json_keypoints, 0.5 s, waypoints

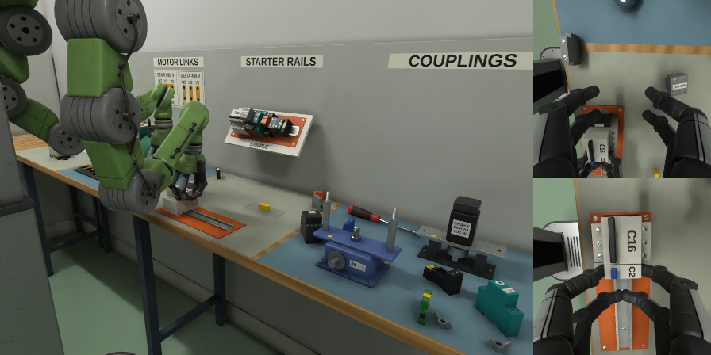R 369 -40 64, 2 20 -98, 100 -1 2, 37, tips 19 -25 145, 18 28 145, -18 5 139, -18 -5 139. L 420 134 100, 0 0 -100, 100 0 0, 61, tips 19 38 147, 18 -39 147, -18 -39 147, -18 38 147. Base. Camera -260 -833 439, 75 58 -30, 62 -79 1
{"right": {"points": [366.5, -63.4, 181.5, 340.2, -39.3, 63.4, 397.7, -39.8, 64.5], "thumb": [18.6, -25.3, 145.4], "index": [18.4, 28.1, 145.5], "middle": [-18.4, 4.8, 139.4], "ring": [-18.4, -4.8, 139.4]}, "left": {"points": [420.3, 133.7, 220.2, 460.4, 133.6, 100.2, 379.8, 133.9, 100.3], "thumb": [18.5, 38.0, 146.6], "index": [18.4, -38.5, 146.7], "middle": [-18.4, -38.6, 146.7], "ring": [-18.4, 38.3, 146.7]}, "base": [0.0, 0.0, 0.000]}

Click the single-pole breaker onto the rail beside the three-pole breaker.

{"right": {"points": [367.8, -61.1, 186.4, 347.9, -39.6, 68.1, 390.4, -40.0, 68.5], "thumb": [18.4, 11.9, 127.3], "index": [18.4, -24.0, 116.0], "middle": [-18.4, -21.2, 121.5], "ring": [-18.4, 21.2, 121.5]}, "left": {"points": [422.5, 133.8, 219.7, 462.6, 133.9, 99.5, 381.4, 134.1, 99.8], "thumb": [18.5, 38.2, 146.6], "index": [18.4, -39.3, 146.8], "middle": [-18.4, -38.6, 146.8], "ring": [-18.4, 38.2, 146.8]}, "base": [0.1, 0.1, 0.000]}
